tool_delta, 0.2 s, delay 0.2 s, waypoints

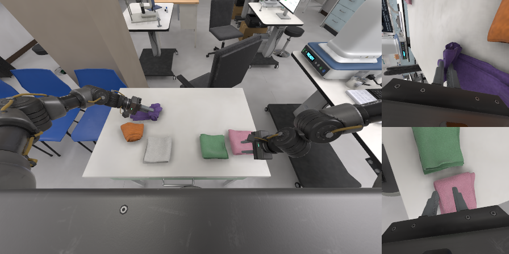R 251 553 239, -31 90 31, 0 -33 94, 34. L -239 591 487, 80 59 12, -59 81 1, 8. Base. Camera 1436, 0 85 53, 100 0 0

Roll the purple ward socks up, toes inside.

R500499499500500500500 L499513492500499500496
